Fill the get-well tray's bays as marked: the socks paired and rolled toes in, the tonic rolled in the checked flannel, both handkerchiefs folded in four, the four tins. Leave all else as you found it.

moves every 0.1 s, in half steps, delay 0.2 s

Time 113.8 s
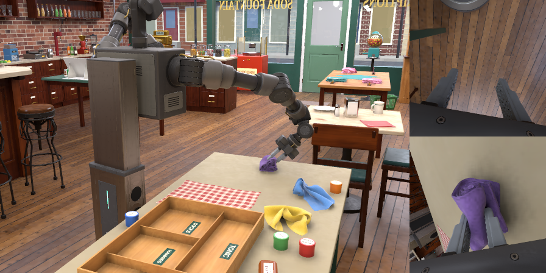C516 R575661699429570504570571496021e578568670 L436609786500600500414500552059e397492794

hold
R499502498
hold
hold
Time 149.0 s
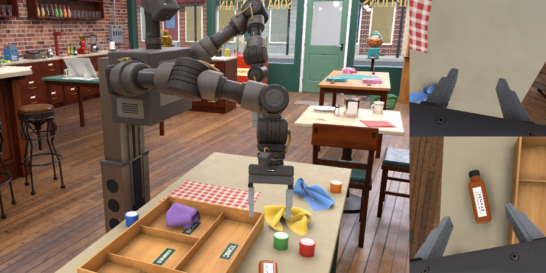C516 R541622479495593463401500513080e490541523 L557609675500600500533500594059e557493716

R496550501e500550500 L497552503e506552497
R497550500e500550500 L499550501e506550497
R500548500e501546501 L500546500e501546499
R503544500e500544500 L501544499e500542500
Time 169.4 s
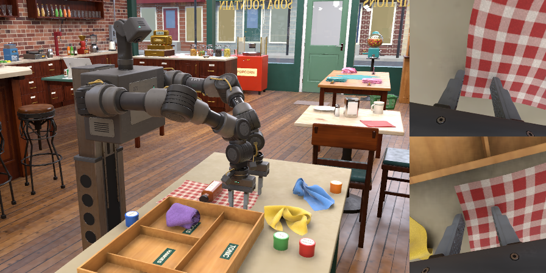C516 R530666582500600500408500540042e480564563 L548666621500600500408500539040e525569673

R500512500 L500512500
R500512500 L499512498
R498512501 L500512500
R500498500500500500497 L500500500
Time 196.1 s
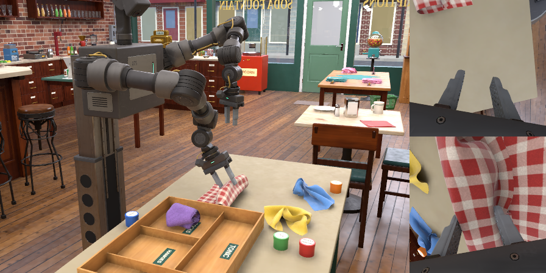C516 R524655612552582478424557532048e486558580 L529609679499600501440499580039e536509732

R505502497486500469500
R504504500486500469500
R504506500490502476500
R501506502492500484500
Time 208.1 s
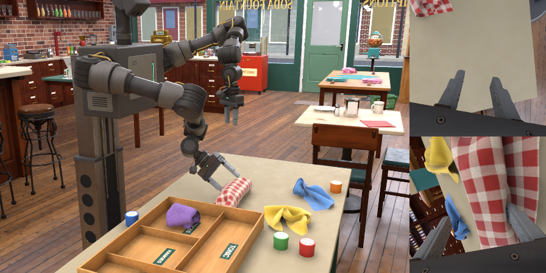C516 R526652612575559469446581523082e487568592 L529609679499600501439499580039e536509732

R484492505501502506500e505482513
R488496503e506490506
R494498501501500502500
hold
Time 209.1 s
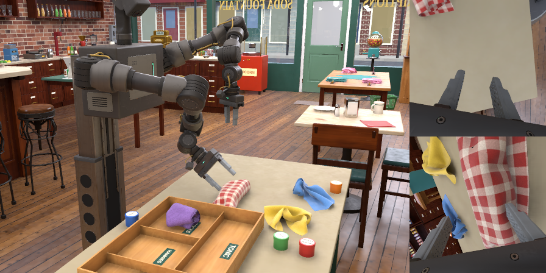C516 R522650613572563470442578525082e490561598 L529609679499600501440499580039e536509732

R496488500510500524500
R494486501513500529500
R495486503514500531500
R495488503515500533503
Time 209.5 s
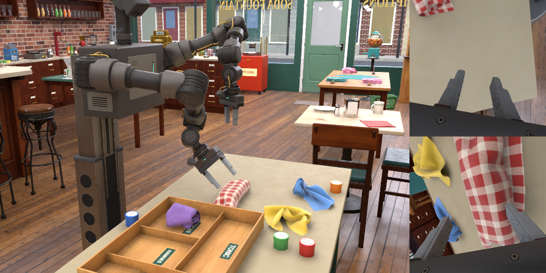C516 R521648613561575474431566529082e489553588 L529609679499600500440499580039e536509732

R495490503513498534500e487462454
R497490502515498533500
R500492500515500533500
R503492498515500533500
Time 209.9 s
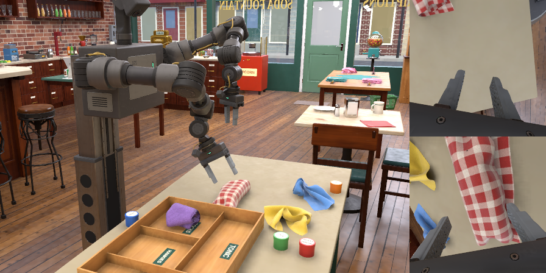C516 R520646614542589482418546534085e487546578 L529609679499600500440499580039e536509732

R510494497513500534500
R515494493513500534500
R519494493514500531500
R522496489514500531500
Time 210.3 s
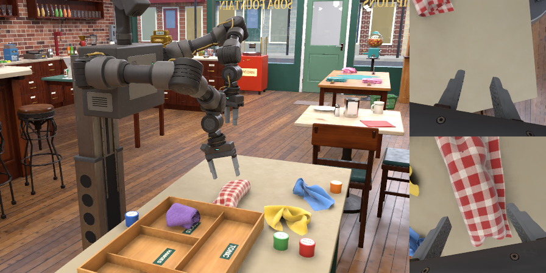C516 R522645613519598492410521538085e485544574 L529609679500600501439499580039e536509732

R518498491511500526500
R513498495509500518500
R506498499503500510500
hold
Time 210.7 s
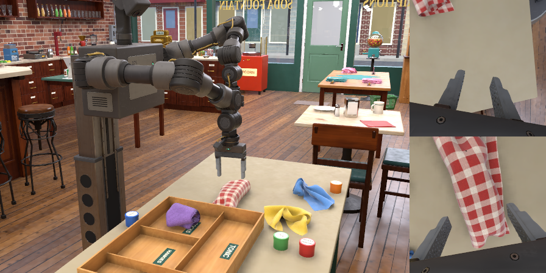C516 R525644611502600499408502539085e485544575 L529609679500600501440499580039e536509732

hold
hold
hold
hold
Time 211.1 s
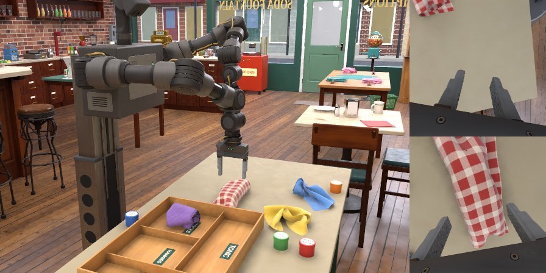C516 R526644611500600500408500539085e486545576 L529609679499600501440499580039e536509732

R498510501500500500507
R498522501500500500509
R497534502
R498540501e501522509
R500544500
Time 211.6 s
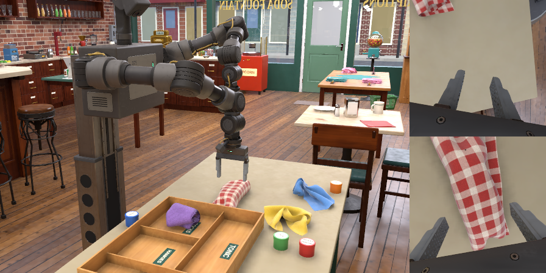C516 R526648611500600500408500539094e486548577 L529609679499600500440499580039e536509732

R500544500
R500536500
R500526500500500500497
R502512499499500498497
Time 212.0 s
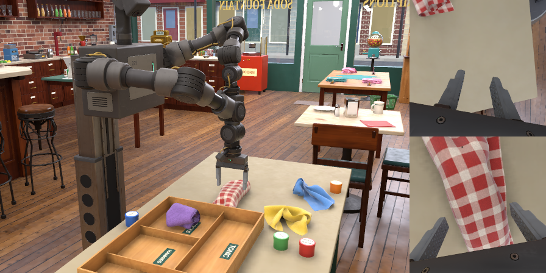C516 R526657611499600500408499539094e487553579 L529609679499600500440499580039e536509732

hold
hold
hold
hold
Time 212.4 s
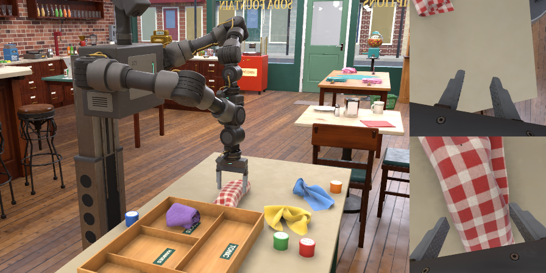C516 R526659611500600500408500539091e487554579 L529609679499600500440499580039e536509732

R500500500500500500460
R500500500500500500460
R500500500500500500460
hold
hold
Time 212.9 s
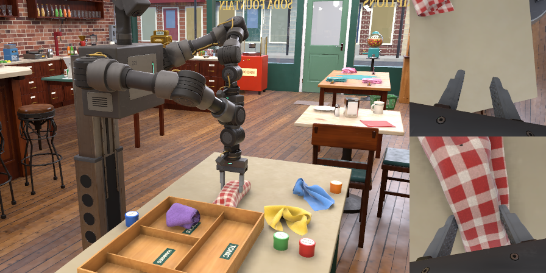C516 R526659611500600500408500539048e487555579 L529609679499600501440499580039e536509732

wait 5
R497490499
R499478498
R502462499
R504454500
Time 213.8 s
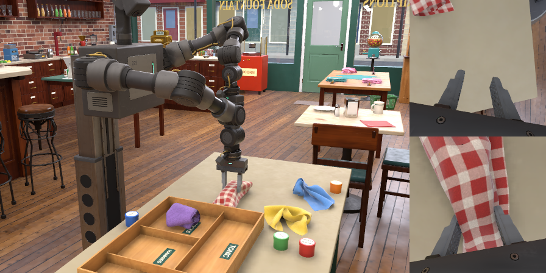C516 R526658611500600500408500539048e486553579 L529609679499600501440499580039e536509732

R506448499
R505448497
R508448498
R510452497
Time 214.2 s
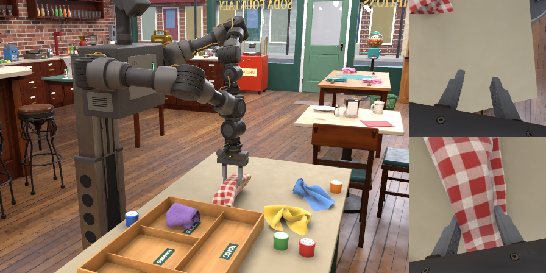C516 R527649611500600500408500539048e486547577 L529609679499600501440499580039e536509732

R511454496e500462500
R515452493
R518454491
R521456492
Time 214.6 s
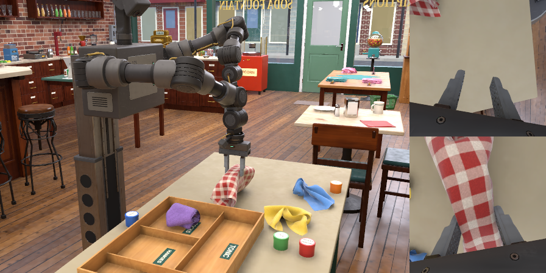C516 R528641610500600500408500539048e486542577 L529609679499600501440499580039e536509732

R521460492
R524460490
R518468491
R513476495
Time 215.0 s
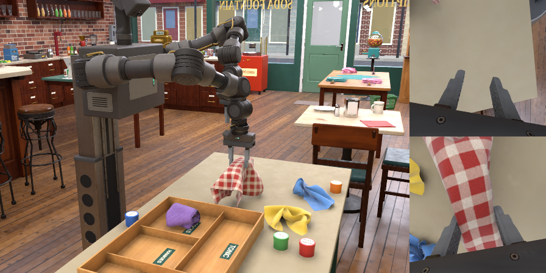C516 R533632608500600500408500539048e486536578 L529609679499600501440499580039e536509732

R507486496
hold
hold
hold
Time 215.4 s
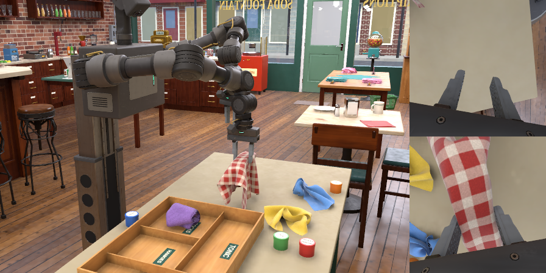C516 R536627607500600500408500539048e486533579 L529609679499600501440499580039e536509732

hold
hold
R498498501
hold
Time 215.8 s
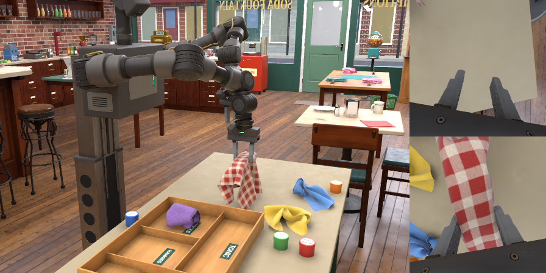C516 R536627607500600500408500539048e486533579 L529609679499600501440499580039e536509732

hold
hold
hold
hold
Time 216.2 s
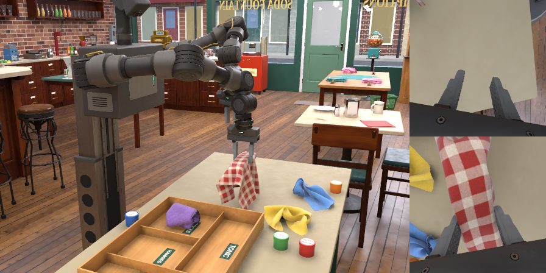C516 R536627607500600500408500539048e486533579 L529609679499600501440499580039e536509732

hold
hold
hold
hold
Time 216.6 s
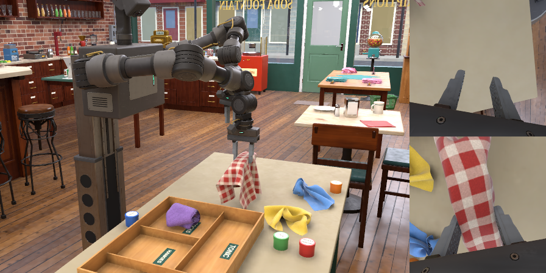C516 R536627607500600500408500539048e486533579 L529609679499600501440499580039e536509732

hold
hold
hold
hold
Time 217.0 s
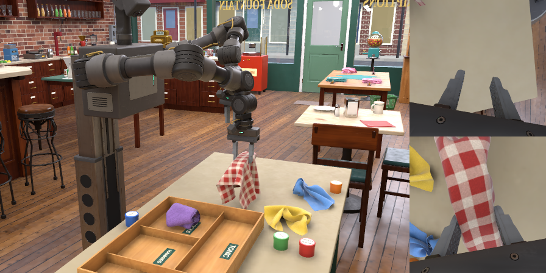C516 R536627607500600500408500539048e486533579 L529609679499600501440499580039e536509732

hold
hold
R509496495500500496500
R520494490496500489500
R531494486493500481500
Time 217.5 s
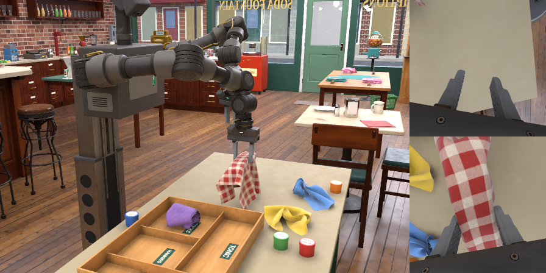C516 R536627607501600500408501539048e486533579 L529609679499600501440499580039e536509732

R538496486490500476500
R541496482487500471500
R539498484486500469500
R534506487488500468500e498500492
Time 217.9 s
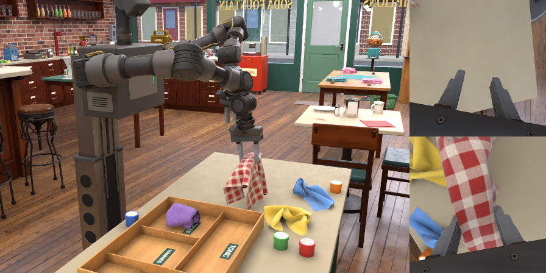C516 R544627603517598493409519538048e486533577 L529609679499600501440499580039e536509732

R526516489488500468500
R515524493487500471500
R500528500489500474500
R487526505493500481500
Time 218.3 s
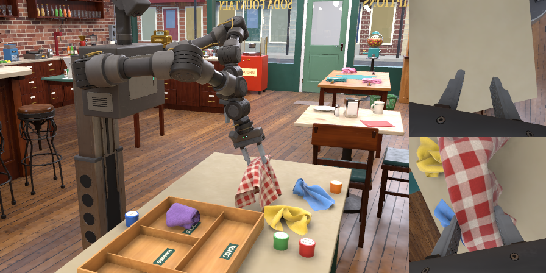C516 R550630601538591484416542535048e485535576 L529609679499600501440499580039e536509732

R477524509496500486500
R474524511496500489500
R472524512494500490500
R472524512494500490500
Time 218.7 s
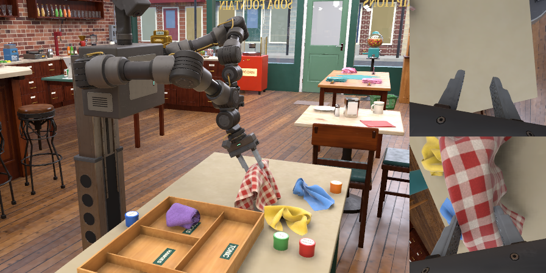C516 R547635602548586480421552534048e485538575 L529609679499600501440499580039e536509732

R474524511495500487500
R476524510495500487500
R474526511495500487500
R474524511495500487500e499546503
